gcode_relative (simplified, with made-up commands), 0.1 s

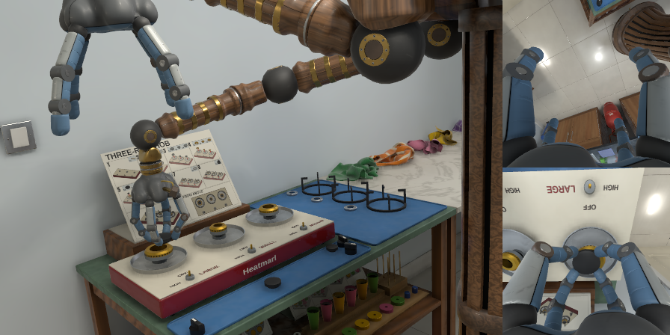R 747 177 155, -2 0 -100, 91 41 -2, 50, tips 0 -35 179, 35 0 179, 0 35 179, -35 0 179. L 359 626 580, 0 0 -100, 0 -100 0, 195, tips 0 110 179, 110 0 179, 0 -110 179, -110 0 179. Base. Camera -171 1145 661, 51 -82 -25, -86 -51 -10

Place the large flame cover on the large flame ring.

T1 G91 G1 X7.1 Y0.2 Z-4.6 A0.0 B0.0 C0.0 S35.2
T2 G91 G1 X0.0 Y0.3 Z-0.2
